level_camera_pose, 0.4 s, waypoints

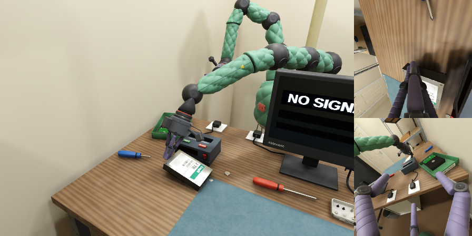R 197 352 1192, -44 19 -88, -89 0 45, 102. L -43 478 667, -39 84 -39, 7 45 89, 2. Camera 541, -1 44 90, 100 1 0
R549588548456519412411500545102 L489619417461584461507545589002

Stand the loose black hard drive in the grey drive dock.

L498607412465586464505540591000
